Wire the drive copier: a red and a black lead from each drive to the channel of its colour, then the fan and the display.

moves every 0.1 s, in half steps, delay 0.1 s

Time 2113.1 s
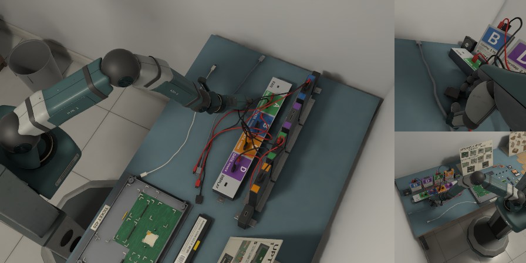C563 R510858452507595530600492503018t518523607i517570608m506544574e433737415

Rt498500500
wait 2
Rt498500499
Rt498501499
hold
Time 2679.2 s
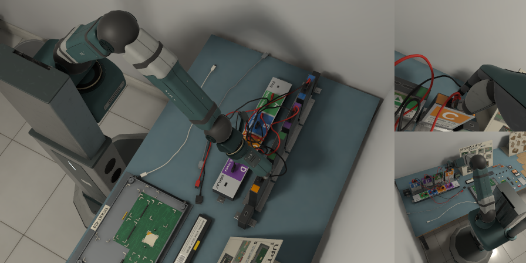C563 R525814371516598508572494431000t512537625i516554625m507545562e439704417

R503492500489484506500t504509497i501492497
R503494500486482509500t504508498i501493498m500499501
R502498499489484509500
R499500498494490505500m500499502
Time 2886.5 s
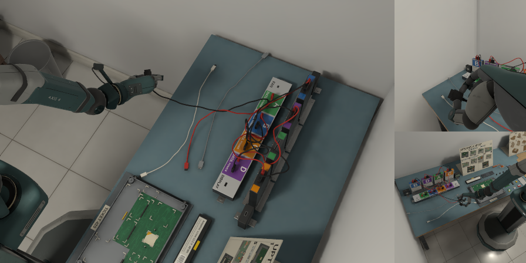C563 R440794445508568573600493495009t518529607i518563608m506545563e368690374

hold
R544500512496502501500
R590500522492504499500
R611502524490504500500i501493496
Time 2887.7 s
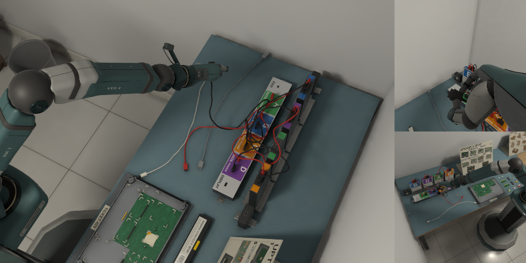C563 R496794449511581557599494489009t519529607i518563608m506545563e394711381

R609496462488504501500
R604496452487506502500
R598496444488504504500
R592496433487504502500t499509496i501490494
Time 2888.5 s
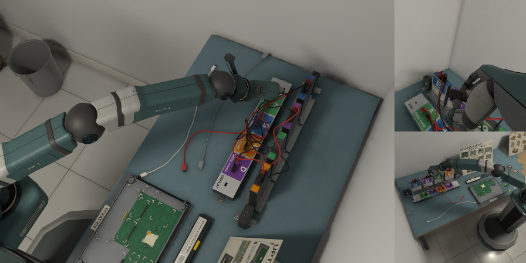C563 R533793422509591540599498483009t519529607i518563608m506545563e416743375

R536528405488504504500
R524558432492502503500e523584478
R514584462497502502500e515576486
R508586484
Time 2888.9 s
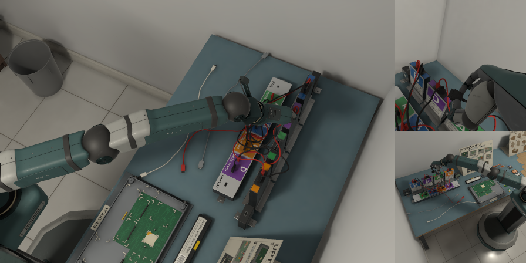C563 R538805408506594534598500481009t519529607i518563608m506545563e420760370

R506572491
R501556494
R500544497500500500500
R500522500
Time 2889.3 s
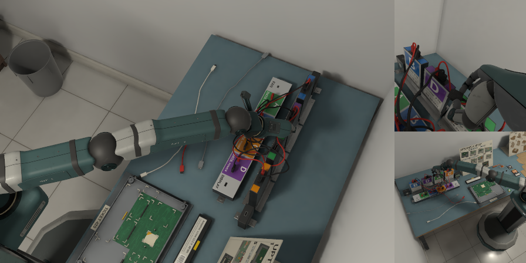C563 R539818406507594534598500481009t519529607i518563608m506545563e420766369

hold
hold
hold
R500500500
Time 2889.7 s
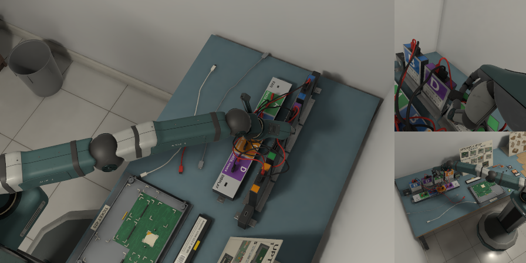C563 R539819406507594534598500481009t519529607i518563608m506545563e420767369

hold
hold
hold
hold
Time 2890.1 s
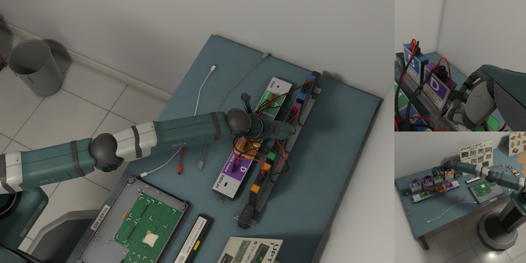C563 R539819406507594534598500481009t519529607i518563608m506545563e420767369

hold
hold
hold
hold
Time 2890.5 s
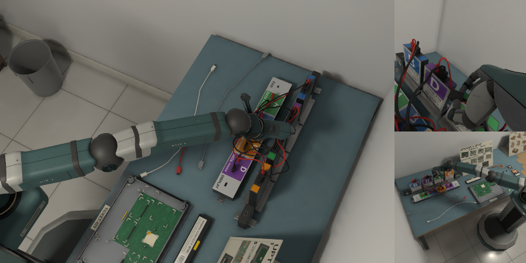C563 R539819406507594534598500481009t519529607i518563608m506545563e420767369

hold
hold
hold
hold
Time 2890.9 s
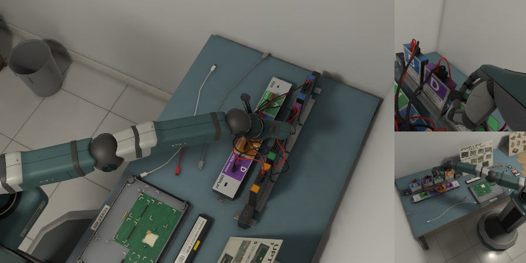C563 R539819406507594534598500481009t519529607i518563608m506545563e420767369

hold
hold
hold
hold
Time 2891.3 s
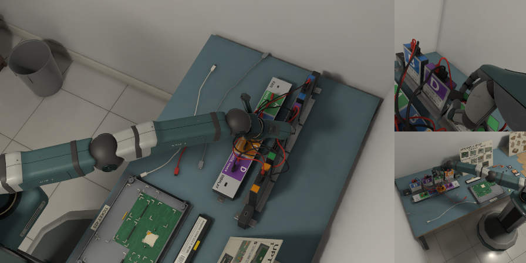C563 R539819406507594534598500481009t519529607i518563608m506545563e420767369

hold
hold
hold
hold
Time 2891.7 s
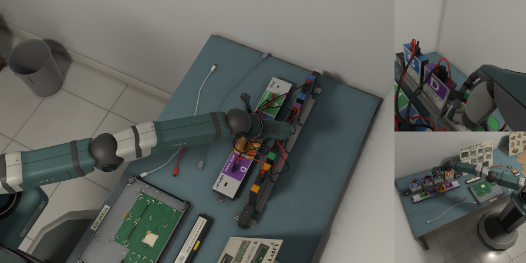C563 R539819406507594534598500481009t519529607i518563608m506545563e420767369

hold
Rt498504498
hold
R501500502t498503498i501495497
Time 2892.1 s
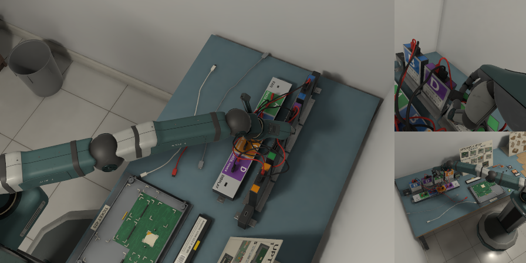C563 R539819406507594534598500481009t518529607i518563608m506545563e420767369

R504504502506506498500t499502499i501496498e503502500
R510508503510512497500t499501499m500500502
R511510502515514496500t499500499i501497499m500499503e504500499
R511512502515514496500m500499504e504504499
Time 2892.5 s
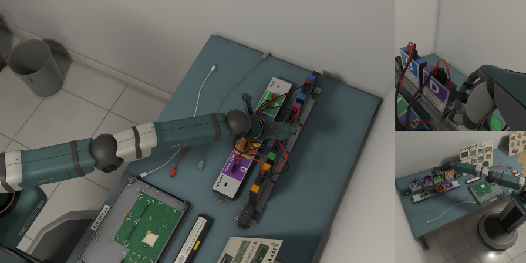C563 R540820407511591540597500474009t518529607i518563608m506545564e420768369

R515506504516516495500
R518506504518516494500m500500502e500510500
R518506504520516493500
R515506504520516493500m500500501
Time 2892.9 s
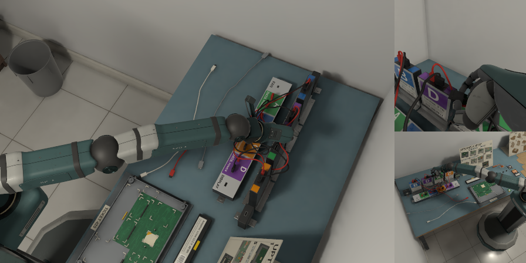C563 R544821408520585550593500463009t517529606i518563608m506544567e420769369

R511506502523518490500t500501500
R503510500524518489500m500500501
R499510498517512492500m500500501
R500510500
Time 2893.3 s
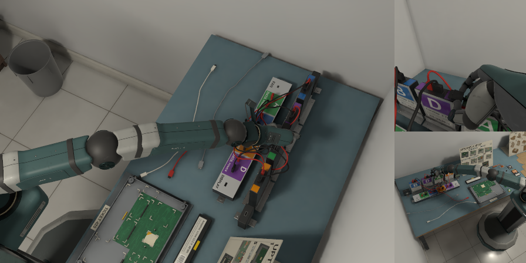C563 R546821409531574559588500453009t518529606i518563608m506544568e420760369

R500512500m500500501
R500512500i500498500
R501512502m500500501
hold
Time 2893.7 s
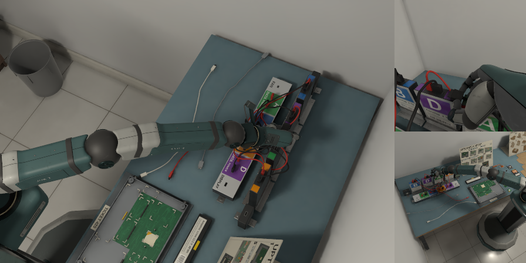C563 R546821408532574559588500453009t518529606i518563608m506544569e420760369

hold
hold
hold
R501508502t499503499i500495498m500500501
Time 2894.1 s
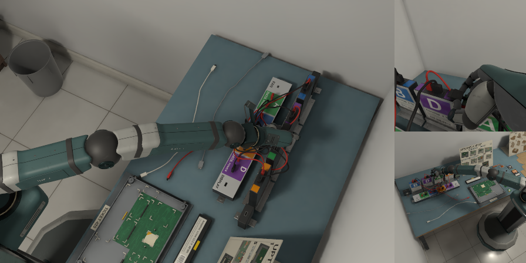C563 R546821408532574559588500453009t518529606i518563608m506544569e420760369

R501506502t500506498i501493497m500500499
R501504502t500509497i502491496m500500497
R500502500i502491496
Rm500500497
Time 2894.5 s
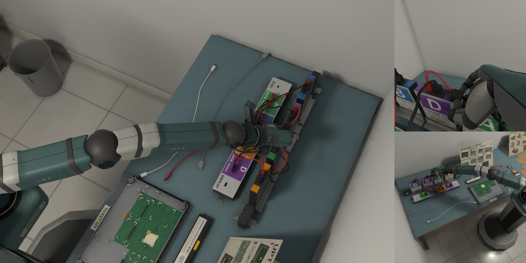C563 R546821408532574559588500453008t518529607i519562608m506544566e420760369

Ri501491496m500500497
Rt500509496
R501502502
Rm500501499
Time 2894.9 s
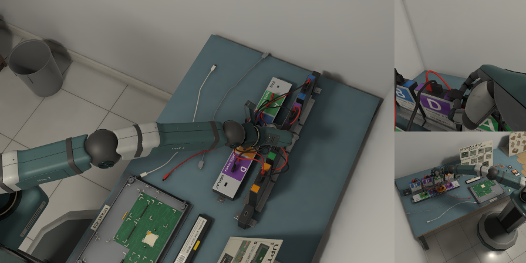C563 R546821408532574559588500453008t519530607i518562608m506544564e420760369

hold
hold
hold
hold
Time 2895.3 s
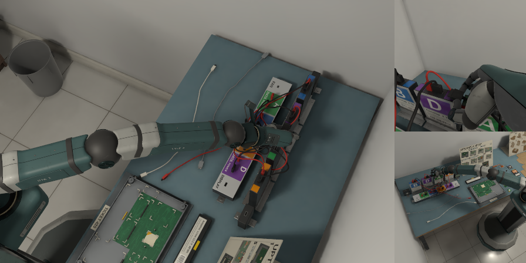C563 R546821408532574559588500453009t519530607i518562608m506545563e420760369

hold
hold
hold
hold
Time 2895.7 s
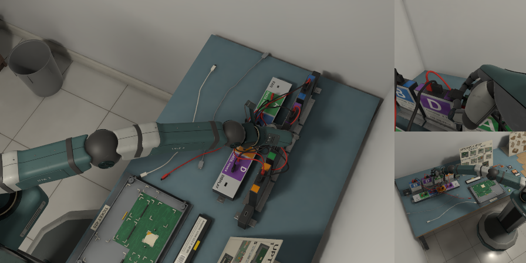C563 R546821408532574559588500453009t519530607i518562608m506545563e420760369

hold
hold
R500486500
R501466502
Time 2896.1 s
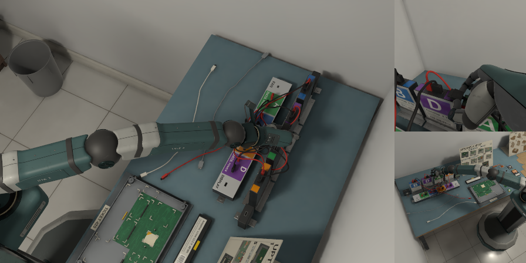C563 R546820408531574559588500453008t518530607i518562608m506545563e420759369

R501442502t500507497i501491497
R498432501496498498500t500505498i501494498
R496438498486490495500t500504498i501495498
R494454495477482492500
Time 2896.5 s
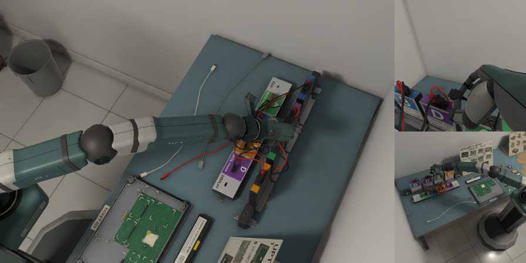C563 R546808408531576557590497456009t518530607i518563608m506545563e419750368

R494474495473480491500
R495488494473480491500
R495496494471480492500
R495498494470478490500
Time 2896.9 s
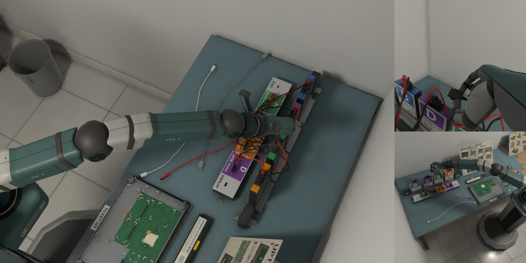C563 R544804406529585545594483472009t519530607i518563608m506545563e418746368

R495498494470478490500
R494500492471480492500
R496500491471480492500
R496498491473480491500
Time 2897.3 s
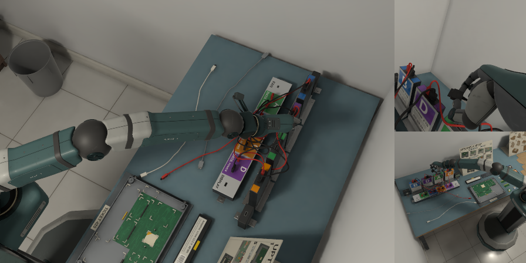C563 R543805404529591530596473492009t519530607i518563608m506545563e417743368

R496496491472480489500
R497498490470480490500
R497498490471480492500
R497498490471480492500
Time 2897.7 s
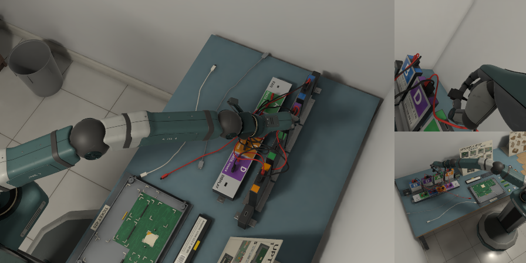C563 R543804401532594515593466512009t519530607i518563608m506545563e417741367

R496496488470480490500
R496496488470480490500
R498496487471482492500
R499496488471482492500
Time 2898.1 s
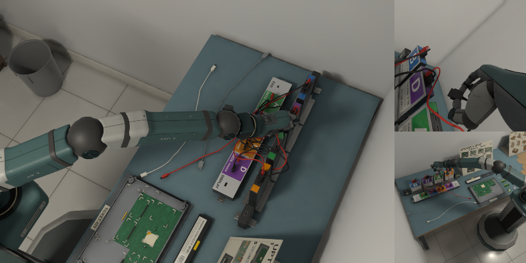C563 R542803398538593499587465533009t519530607i518563608m506545563e416739367

R499494488470482490500
R498494487470480490500
R498494487470482490500
R498494487470482490500
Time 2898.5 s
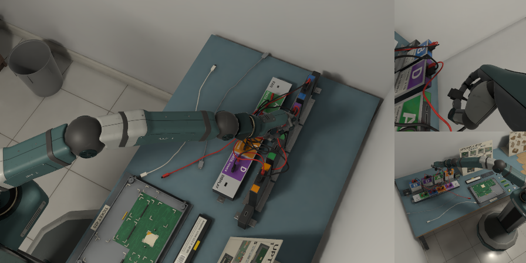C563 R542802395546588484579468552009t519530607i518563608m506545563e415736366

R500492487470482490500
R500492487468482491500
R499494488468482491500
R499492488468482491500
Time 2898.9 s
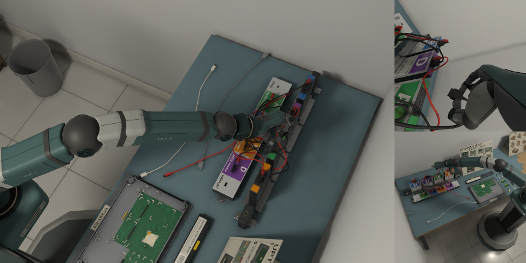C563 R543800392555579472569477569009t519530607i518563608m506545563e415734366

R500490487470484490500
R499490486470484490500
R500490487468484491500
R499488488468484491500
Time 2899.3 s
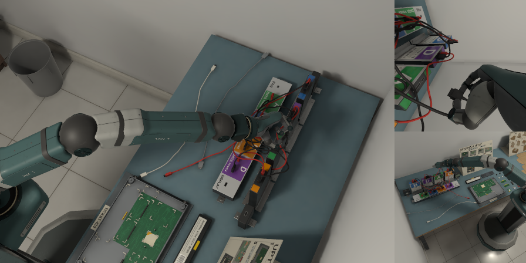C563 R543798389564567463558490581009t519530607i518563608m506545563e414732366

R499488488468484491500
R499488488468484491500
R500488490468484491500
R500488490471484492500
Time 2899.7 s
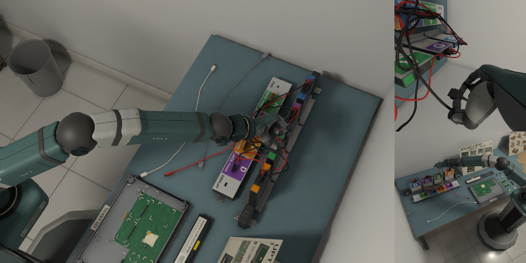C563 R543795386573553457547506588009t519530607i518563608m506545563e413730365

R500492493481490494500
hold
hold
hold
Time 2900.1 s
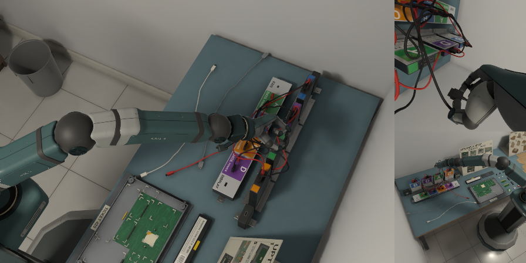C563 R543794385576548456543512589009t519530607i518563608m506545563e412729365

B503500500
B510500500
B516500500
B513500500
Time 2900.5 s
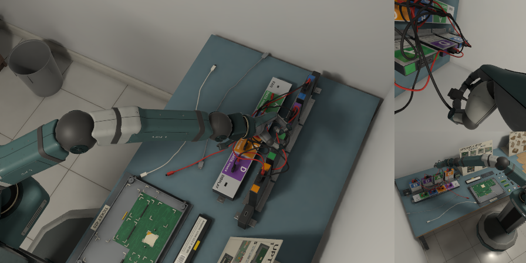C563 R545793389576548456544512589009t519530607i518563608m506545563e414729368

hold
hold
hold
hold
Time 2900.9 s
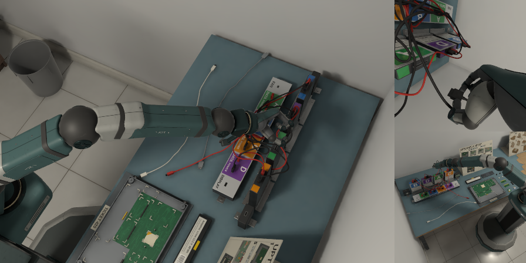C563 R545793389576548456544512589009t519530607i518563608m506545563e415729369

hold
hold
hold
hold
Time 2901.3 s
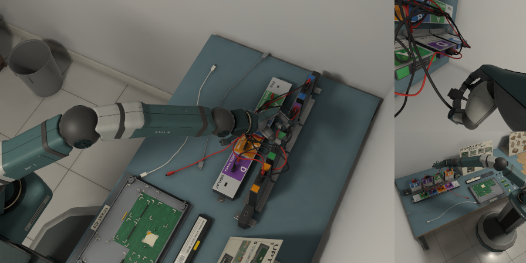C563 R545794390576548456544512589009t519530607i518563608m506545563e415729369

R500542500496498495500
R496582498494496492500
R488590504495496494500i500493497
R478568511498496497500t499504498i500494497
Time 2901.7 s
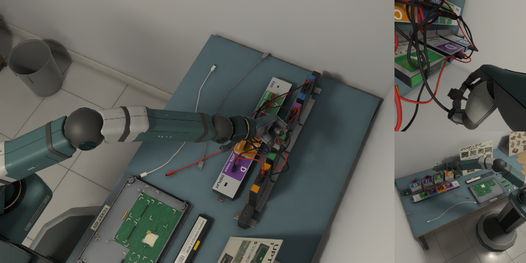C563 R545806390579544457542513590009t519530607i518563608m506545563e417734370

R472546513
R474532512500498500500
R486518508
hold
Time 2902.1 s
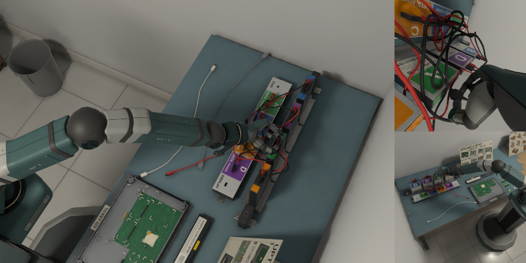C563 R540813392580543458541513590009t518530607i518563608m506545563e417735371

hold
hold
R500500500502502503500
R499500498505502506500
